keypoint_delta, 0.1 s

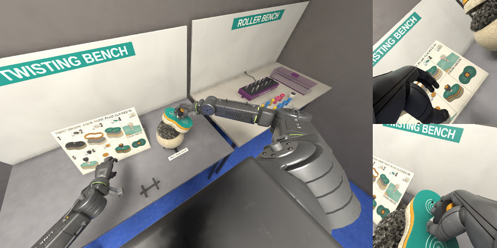R -42 521 458, -49 86 -14, -58 -20 79, 17, tips 15 33 101, 18 64 105, 4 62 104, -11 65 102, -23 70 92. L -345 599 204, -17 90 40, 16 43 -89, 41, tips 12 -12 104, 20 -66 106, 5 -67 105, -8 -34 55, -18 -33 50. Base. Head -31 52. Camera 790, 0 79 62, 100 0 0

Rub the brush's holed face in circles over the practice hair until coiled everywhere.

R512508478493495506510502483t500524489i500494500m500491498r500503500 L500500500501502497500498505i500500500m499500500r500500500l500500499 B500500500 E500500
